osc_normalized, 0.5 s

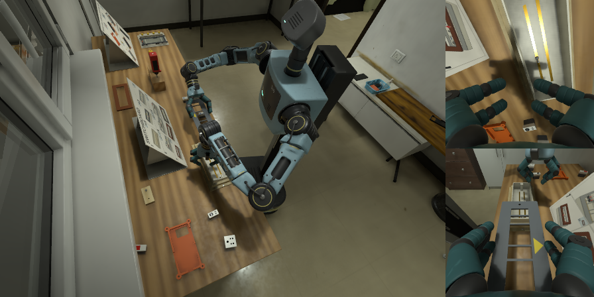R 405 -91 146, -22 79 -57, 96 26 0, 80, tips 19 -48 131, 19 48 131, -19 50 131, -19 -50 131. L 403 174 94, 6 3 -100, -100 7 -6, 35, tips 19 26 110, 19 -26 111, -19 -27 112, -19 25 111. Base. Camera 462 680 933, -15 -56 -81, -99 13 9

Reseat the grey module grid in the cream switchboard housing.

[0.000, 0.000, 0.000, 0.000, 0.000, 0.000, -0.43, 0.000, 0.000, 0.000, 0.000, 0.000, 0.000, 0.000, 0.000, 0.000, 0.000, 0.000, 0.000, -0.115, -0.063, -0.020, -0.010, 0.082, -0.575, 0.50, 0.002, -0.009, -0.001, 0.000, 0.004, -0.004, 0.000, 0.004, -0.004, 0.000, -0.003, 0.002, 0.000, 0.000, 0.000]
